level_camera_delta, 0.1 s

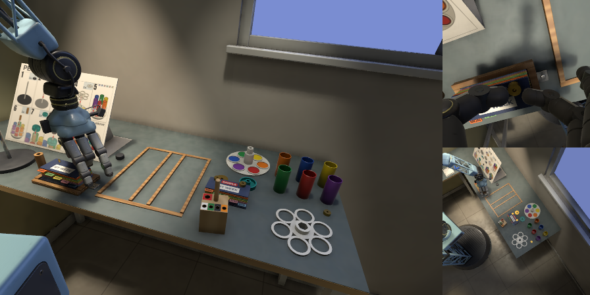R -388 404 574, 1 100 0, 82 -1 -58, 16, tips 0 -22 157, 30 94 177, 0 18 159, -30 98 176. Camera 1268, 4 48 88, 100 -9 0

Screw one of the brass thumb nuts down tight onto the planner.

R519475503500499499513t500493501i500516492m500507501r500514492
